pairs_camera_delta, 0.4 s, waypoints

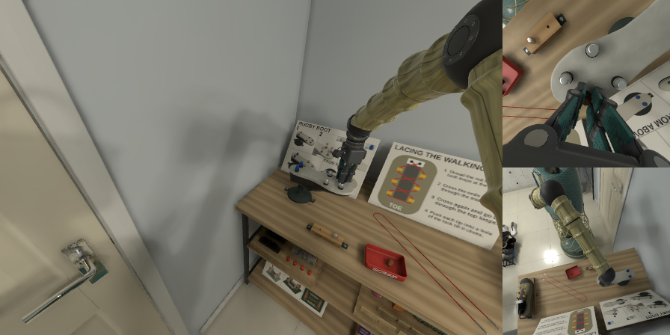R 389 39 824, 1 83 56, 0 -56 83, 13. Camera 672, 0 -83 -56

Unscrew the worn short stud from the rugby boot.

position x=+0 y=+0 z=+1 rotation rx=-0.6 ry=-44.1 rz=-29.7 grip=-13
